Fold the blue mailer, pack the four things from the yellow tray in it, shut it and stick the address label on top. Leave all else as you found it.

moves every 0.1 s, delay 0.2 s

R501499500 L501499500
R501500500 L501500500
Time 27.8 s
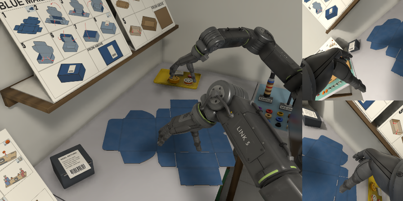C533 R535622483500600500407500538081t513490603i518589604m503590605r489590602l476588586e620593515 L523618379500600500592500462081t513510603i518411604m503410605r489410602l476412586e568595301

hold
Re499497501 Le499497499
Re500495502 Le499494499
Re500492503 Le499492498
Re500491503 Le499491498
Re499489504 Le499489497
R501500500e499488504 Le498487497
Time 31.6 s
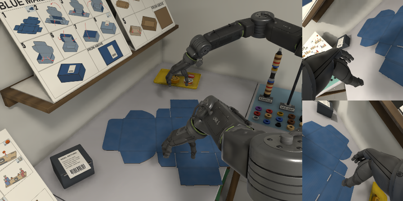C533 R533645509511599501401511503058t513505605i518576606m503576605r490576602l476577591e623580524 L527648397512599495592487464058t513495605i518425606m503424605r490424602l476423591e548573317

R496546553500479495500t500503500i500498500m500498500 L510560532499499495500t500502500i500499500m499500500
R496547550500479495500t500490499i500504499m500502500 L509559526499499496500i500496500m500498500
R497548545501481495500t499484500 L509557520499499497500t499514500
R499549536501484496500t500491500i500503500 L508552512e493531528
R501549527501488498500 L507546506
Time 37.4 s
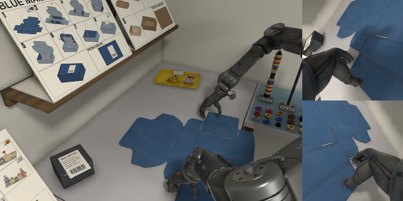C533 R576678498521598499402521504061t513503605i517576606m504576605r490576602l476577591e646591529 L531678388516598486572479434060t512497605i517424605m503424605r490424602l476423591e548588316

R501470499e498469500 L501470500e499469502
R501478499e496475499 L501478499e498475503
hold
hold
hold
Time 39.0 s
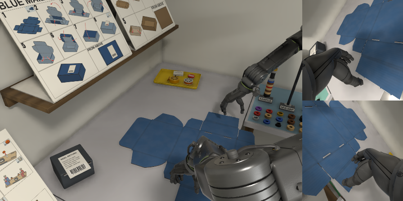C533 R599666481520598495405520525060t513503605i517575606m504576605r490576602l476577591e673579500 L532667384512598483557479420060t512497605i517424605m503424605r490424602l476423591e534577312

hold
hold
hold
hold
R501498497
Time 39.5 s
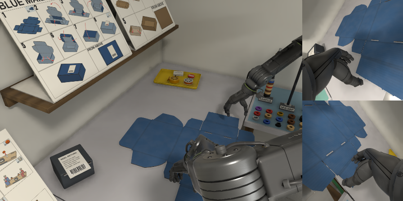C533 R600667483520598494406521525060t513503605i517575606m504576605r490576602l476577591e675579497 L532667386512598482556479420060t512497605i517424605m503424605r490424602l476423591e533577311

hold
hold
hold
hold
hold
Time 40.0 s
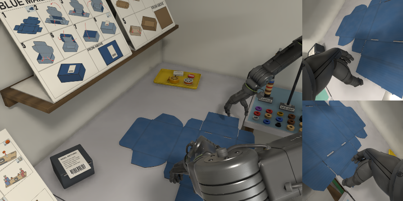C533 R600667482520598494406521525060t513503605i517575606m504576605r490576602l476577591e675579497 L532667385512598483556479420060t512497605i517424605m503424605r490424602l476423591e533577311

hold
L499500500500501500500
L495500503499503501500e500505503
L490501507498506501500e500509504
L484502512497509501500e500514506
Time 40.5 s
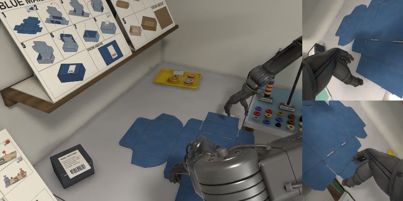C533 R600667482520598494406521525060t513503605i517575606m504576605r490576602l476577591e675579497 L532667385512598482555479420060t512497605i517424605m503424605r490424602l476423591e533577311

L477502516498512501500e500517509
L473502520498515500500e501522510
L469502522500517499500e503527510
L467501522502518498500e505531510
L465501520506519497500e508534508
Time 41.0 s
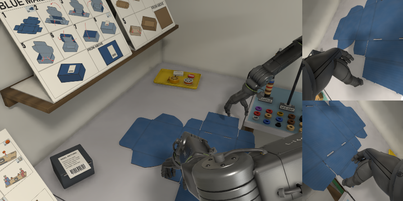C533 R600667482520598494406521525060t513503605i517575606m504576605r490576602l476577591e675579497 L523668392508597477542476412060t512497605i517424605m503424605r490424602l476423591e533584315

L465502516510519496500e510536507
L464503511513517496500e513537505
L465505504517515497500e514537503
L465507497519512499500e516535500
L468509491520509501500e516532499
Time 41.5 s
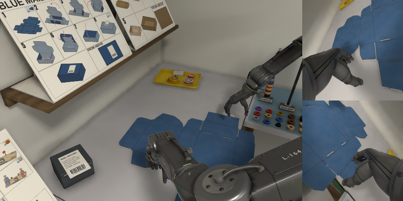C533 R600667482520598494405521525060t513503605i517575606m504576605r490576602l476577591e675579497 L509669398509599487518485403060t512497605i517424605m503424605r490424602l476423591e536597317

L470510487519506502500e516528498
L475510485516503503500e514523499
L480508485513502504500e511518499
L486506488509501504500
L493504492
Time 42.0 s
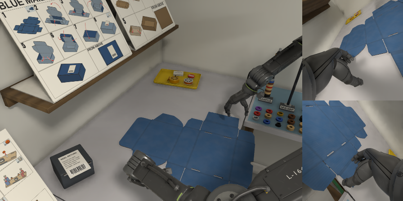C533 R600667482520598494406521525060t513503605i517575606m504576605r490576602l476577591e675579497 L498672395508599510510509401060t512497605i517424605m503424605r490424602l476423591e542607316

hold
hold
hold
hold
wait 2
L501498500
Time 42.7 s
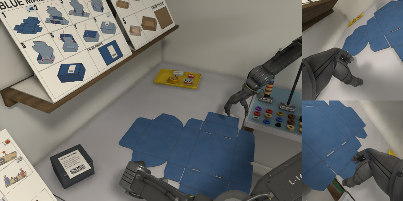C533 R600667482520598494406521525060t513503605i517575606m504576605r490576602l476577591e675579497 L495673393505599514509514401060t512497605i517424605m503424605r490424602l476423591e543609316

hold
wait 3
Rt500498500i500504499m500501500
Rt500489499i500514496m500508499r500504499l500501499
Rt499477494i500525490m500516496r500513497l500507497
Rt498472488i500526488m500525492r500525492l499516492
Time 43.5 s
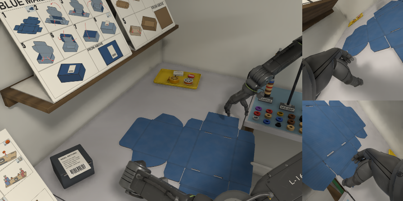C533 R600667482520598494406521525067t513499605i517580605m504578605r489577602l476577591e675579497 L495673394505599514509514401060t512497605i517424605m503424605r490424602l476423591e543609316

Rt499478487i500521488m500524489r500527489l498525482
Rt500488490l498522481
Rt501494494m500510493r500510493
Rt501498497r500505496
hold
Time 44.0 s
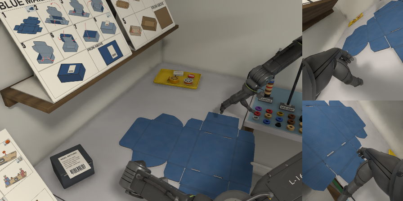C533 R600667482520598494406521525081t512470590i518610590m503608593r489608590l475603573e675579497 L495673394505599514509514401060t512497605i517424605m503424605r490424602l476423591e543609316

R499501485500494506500
R496504464500487513500 L501499499501499499500
R494506445500480520500
R493507435500476524500 L501499499
R492508432500474526500
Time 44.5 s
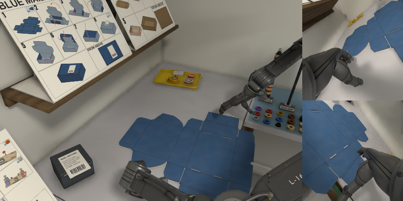C533 R598668474511599496402511516081t513469589i518610590m503610591r489611588l474604571e676582497 L496673394506599515509514401060t512497605i517424605m503424605r490424602l476423591e543609316

R492510432499474526500
R493515437499476524500
R494521446499480521500
R496527458499484516500
R498530469499489512500
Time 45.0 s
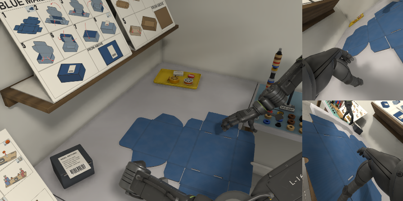C533 R594674448478597494405477481081t513469589i518610590m503610591r489611588l474604571e679596492 L496673394506599515510514402060t512497605i517424605m503424605r490424602l476423591e544609316

R500530481500493507500
R501528490500496504500e502525485
R501524495500498503500e501520488
R501521498e502517489
R501519499
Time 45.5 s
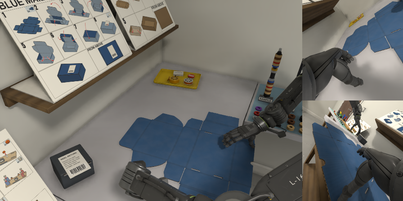C533 R593684442470595491409469473081t512469589i518610590m503610591r489611588l474604571e680608485 L496673393506599515510514402060t512497605i517424605m503424605r490424602l476423591e543609316

R501518500499500501500
R501514500
Rt501500500
hold
R500501500
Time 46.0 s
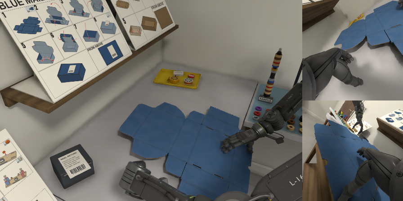C533 R593690442469595490409468473081t512469589i518610590m503610591r489611588l474604571e681613482 L496673393506599515510514402060t512497605i517424605m503424605r490424602l476423591e543609316

Rt501499500
hold
Rt501500500
Lt507496501i500496499m501499500
Lt530481498i502482495m500488501r500495500l500499499
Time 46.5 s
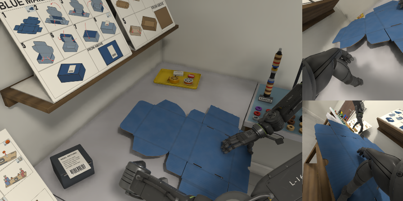C533 R593690442469595490409468473081t513468589i518610590m503610591r489611588l474605571e681613482 L496673393506599515510514402060t512497605i517424605m503424605r490424602l476423591e543609316

Lt545459486i503471489m500472498r499483498l498496498
Lt539441471i504464480m500456486r497466489l494484491
Lt509436461i503477485m501465484r496463482l491476483
Lt490454469m501477484r497475484l492478482
Lt485476484i501494494
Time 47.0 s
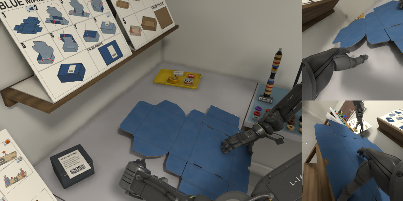C533 R593690442469595491409468473081t513469588i518610590m503610591r489611588l474605571e681613482 L496673393506599515510514402042t564438579i521386588m503382595r487391593l472411585e543609316

Lt491491495m500495495r499495495
Rt500500501 L501500500t494496498i500496496l499496495
L503514505502500501500t496498500i500498498l499498497
L506533513505500501500r500500499
Rt499501500 L510547523507500502500t498499500r500499499
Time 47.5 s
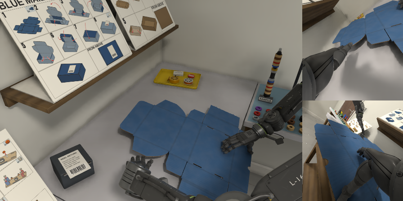C533 R593690442469595491409468473081t513468589i518610590m503610591r489611588l474605571e681613482 L496674394506599515510515402025t548413562i522380581m504371586r485378582l467399574e544610316

Rt498501500 L515549532508500502500r500501500
Rt499501500 L518542540508500502500r500501500
Rt500501500 L520532545508500502500
Rt501500500 L521523547507500501500t501500500
L520517547506500501500r500500501
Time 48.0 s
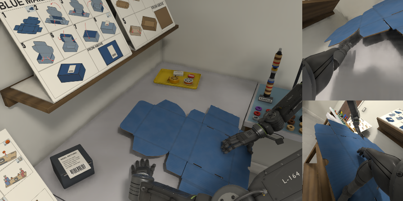C533 R593690442469595491409468473081t512469588i518610590m503610591r489611588l474605570e681613482 L500690406505597526509525404024t546412562i522379581m504371586r485379582l467399575e549620332

R501500500 L519513545505500501500
R501499502501501500500t500500501 L518509543504500501500r500500501
R500499502502501496500 L515506533503500501500
R499498501503501491500 L510503520r500500499
R498498501504501487500
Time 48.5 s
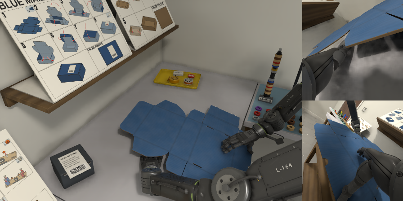C533 R593690442471595492408470474081t514468589i518610590m503610591r489611588l474605570e681613482 L508696425504595532509532406025t547413562i522379581m504371586r485379582l467399574e554624348

R499498501505502484500
R499498501506501481500t498501500
R500497500506501479500
R501498500506500477500 Lr500500501
R501498500506500476500e443470509
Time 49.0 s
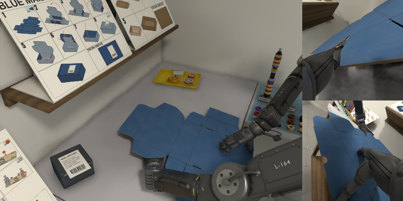C533 R593689443489599498404489474081t512469589i518610590m504612589r489611588l474605570e666604489 L508696426504594533509532406025t547413562i522379581m504371586r485379581l467399574e555624350

R501500500505500480500t501500500m499497503
R502502501504500486500m500495505
R502504500
Ri500498502m499493507 Lr500500499
R502506500m499492508
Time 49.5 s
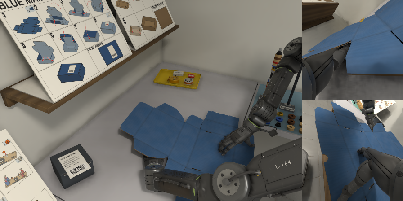C533 R593687443508600503404508474081t513469589i518612589m504615587r489612587l474605570e653597492 L508697426503594533509532406025t547413562i522379581m504371586r485379582l467399574e555624350

Ri500497502m499491508 L500498500
Rm499490508
Ri500497502m499489509 L505495497499499502500
Rm499488509 L513490493499499506500e500507459
Rm499487509 L521483491501505507500r500500501e499505452
R502506499501500494500i500498501 L527477492504513505500
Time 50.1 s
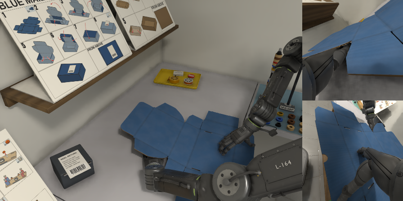C533 R593687443508600503404508474081t513469589i518610590m504614589r489611588l474605570e653596492 L509696425501595532509532406025t547413562i522379581m504371586r485379581l467399574e555625346

Rm498486508 L530474492504520502500
R503507500 L531475492503523501500
Rm498487508 L534478490500520500500
L537483487498515501500t504501500
Ri500501500m498487508 L539490483496509501500r500500499
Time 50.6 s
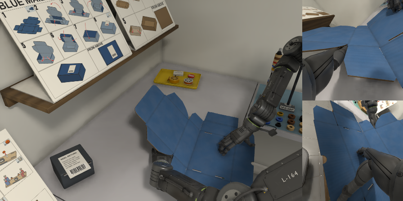C533 R593687443508600503404509474081t513469589i518608591m504612590r489611588l474605570e652596492 L518687422504594535490535407023t542411562i522379581m504371586r485379582l467399574e553624333

L540497481494505502500
Ri500501500 L538503482494503501500
Ri500501499m497485509 L534509484494502501500t507503500l500498498e500495478
L527511487495501501500t508503501
L519511490t510504501l500498498
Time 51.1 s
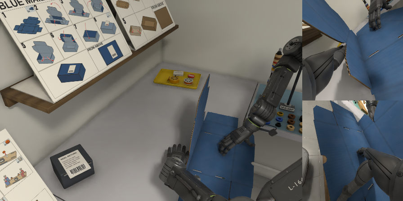C533 R593687443508600503404509474081t513469589i518609590m504612590r489611588l474605570e653596492 L532684416506596529480529406022t540410562i522379581m504371586r485379582l467399574e553622320

Rm497484509 L512509493498501501500t512505501r500500501l500498498
Lt511505501
Lt510505501
Rm497483509 Lt510505501l499499499
Lt511505501
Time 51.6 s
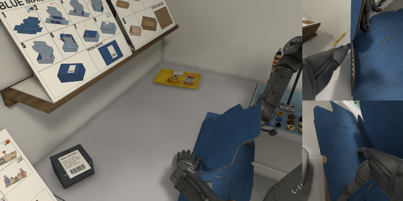C533 R593687443508600503404509473081t513469589i518610590m504612590r489611588l474605570e652596492 L538687413505597525480526406024t544412562i522379581m504371586r485378582l467396571e553622318

Lt510505501
Rm497483509 Lt510505501r500500499
L500500500t511506501
Rm497482510 L492494504502500500500t510505501
L483489508504498500500
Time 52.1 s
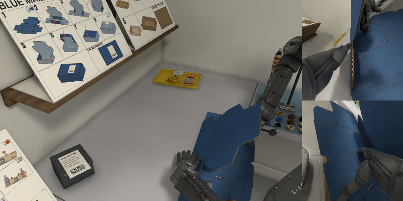C533 R593687443508600503404509473081t513469589i518610590m504612590r489611588l474605570e652596492 L538687413506597525480526405024t545412562i522379581m504371586r485379582l466395570e553622318

L471488513507498500500t510505500
Rm497482509 L464491515506497500500t507504500
L467495509500495501500
Rm497481509 L473496500492492501500t501501500
L480497492486490502500t499499500
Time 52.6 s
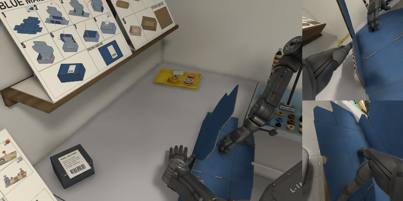C533 R593687443508600503404508473081t513469589i518610590m503612590r489611588l474605570e652596492 L528684417506595531483531406029t555417563i522379581m504371586r485379581l466395570e553622323

L483496488484489503500t497498500
L488497490487492503500t497498500
hold
Rm498481509
L500499500499499500500t499499500
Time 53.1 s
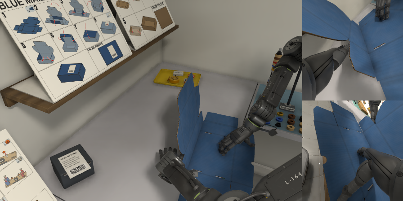C533 R593687443508600503404508473081t513469589i518610590m503611590r489611588l474605570e652596492 L522683413500599514494514401027t551415563i522379581m504371586r485379581l466395570e547616322

hold
hold
hold
Lt498499499
Lt499500500
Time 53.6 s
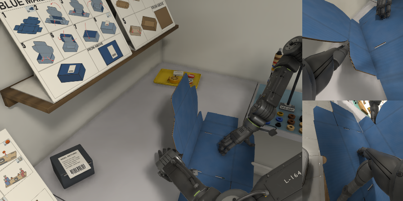C533 R593687443508600503404508473081t513469589i518610590m503611590r489611588l474605570e652596492 L522683413501599514495514401026t549414563i522379581m504371586r485379581l466395570e547616322

Rm498480509 Lt515513506i499502503m500502501r500500501
Lt525540520i497506506m500505503r501502503l501500500
Lt512569531i496508507m500513505r503504503l504500500
Lt479588529m500512503r504508505l506499499
Lt447583511i498505503m500511501r503506502l507499499
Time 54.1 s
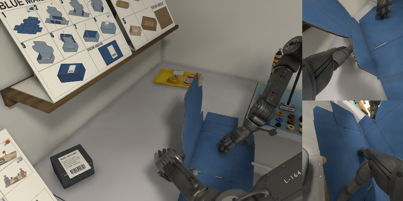C533 R593687443508600503404508473081t513469589i518610590m504611591r489611588l474605570e652596492 L521683413501599514495514401050t567444581i519385587m504378590r486381584l467396570e547616322

L501500500t449558491
Lr501503501
Lt493511492
Lt499502497
L507496498500500497500t500496504i500505504m500505504r500505504l502503504
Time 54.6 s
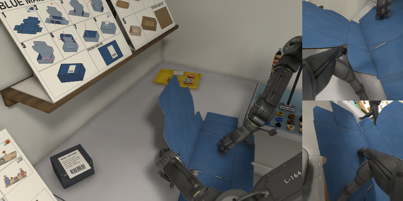C533 R593687443508600503404508473081t513469589i518610590m504611591r489611588l474605570e652596492 L522683413501599514495514401081t512532589i518390590m504389591r490388587l474395570e547616322

L521486490501499490500t499490508i500511508m500511508r500510508l502507508e498492483
Rm497480509 L533479483501498483500t500489509i500513509m500512509r500512509l502509509
L537479480500494479500t500491506i500508506r500511507l501509508
L532484482499490479500i500504503m500505503r500505504l500504503
L521489486499484484500t500496502i500503502m500503502r500503502l500503502
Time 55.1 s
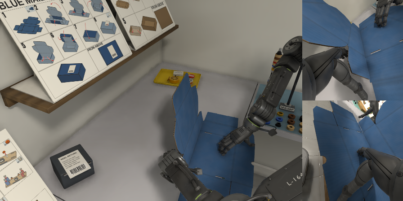C533 R593687443508600503404508473081t513469589i518610590m503611591r489611588l474605570e652596492 L531678408516598515501515401081t513520598i518402599m504402601r490402598l476405580e547614316

L511491488498480489500t500499501m500502501l500501501
L504491490498478492500t500494502i500509504m500505502
L503493491498477494500t501479505i500515504m500509502
Rm498480509 L504495495499477497500t500505497i500498499m499499500
L506498498500478499500t500506498
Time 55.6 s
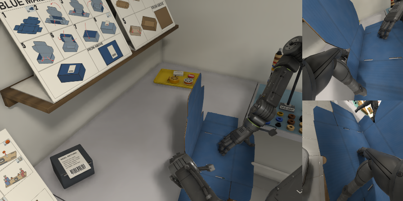C533 R593687443508600503404508473081t513469589i518610590m503611590r489611588l474605570e652596492 L535675404526595518526511404081t513511602i517412603m504408603r490404599l476406581e548611307

L508499502501478501500i501489496m500495499
L508500503501478502500t502502499i501494497
L508500503501477502500
L507501502500477502500
L507501502500477502500t498500500i500500501
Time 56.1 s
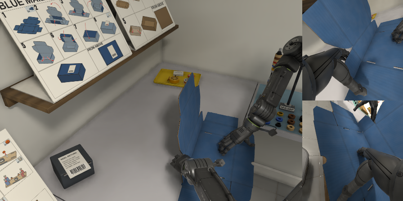C533 R593687443508600503404508473081t513469589i518610590m503611590r489611588l474605570e652596492 L537674404519595525553511416081t514516600i518402599m504404602r490404599l476407581e555616303

L507501502500477503500t498500500i500502501
L507501502500477503500i500503502
L507502503500477504500i500504502
L507503505501477506500i500504502
L506504507501477508500i500504502
